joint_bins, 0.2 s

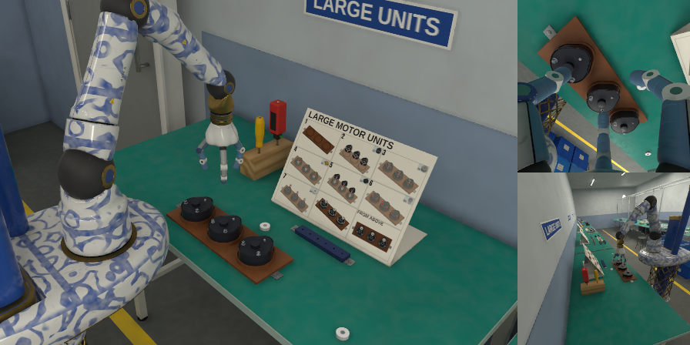R joints -28 28 -22 114 16 42 61, 469 73 156, -1 1 -100, 41 -91 -1, 81, tips 0 -54 147, 39 22 147, -40 23 147. Torso joints 588. Base. Camera -292 -869 871, 59 62 -51, 73 -69 1

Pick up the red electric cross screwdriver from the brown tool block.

131 131 126 114 127 139 129 126 128 132 128 127 128 128 129 128 128 128 128 128 128
